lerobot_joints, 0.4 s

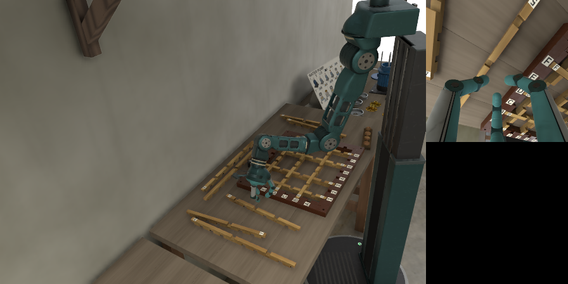R joints -14 12 93 25 -81 135, 459 136 80, -5 -8 -100, -48 -87 9, 34, tips 0 -26 152, 22 13 152, -22 13 152. Torso joints 811. Base. Camera 423 1287 1072, 15 -84 -52, -99 -10 -12
{"j1.pos": -14.4, "j2.pos": 12.3, "j3.pos": 93.4, "j4.pos": 25.1, "j5.pos": -81.4, "j6.pos": 134.9, "grip.pos": 23, "thumb_x.pos": 0.0, "thumb_y.pos": -25.7, "thumb_z.pos": 152.2, "index_x.pos": 21.7, "index_y.pos": 12.5, "index_z.pos": 152.3, "middle_x.pos": -22.1, "middle_y.pos": 12.7, "middle_z.pos": 152.3, "t1.pos": 810.5, "forward.pos": 0.0, "left.pos": 0.0, "turn_left.pos": 0.0}

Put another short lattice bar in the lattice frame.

{"j1.pos": -16.8, "j2.pos": 9.7, "j3.pos": 91.1, "j4.pos": 24.9, "j5.pos": -69.1, "j6.pos": 140.2, "grip.pos": 23, "thumb_x.pos": 0.0, "thumb_y.pos": -25.8, "thumb_z.pos": 152.9, "index_x.pos": 21.4, "index_y.pos": 12.9, "index_z.pos": 152.4, "middle_x.pos": -22.4, "middle_y.pos": 12.6, "middle_z.pos": 151.8, "t1.pos": 810.6, "forward.pos": 0.0, "left.pos": 0.0, "turn_left.pos": 0.0}
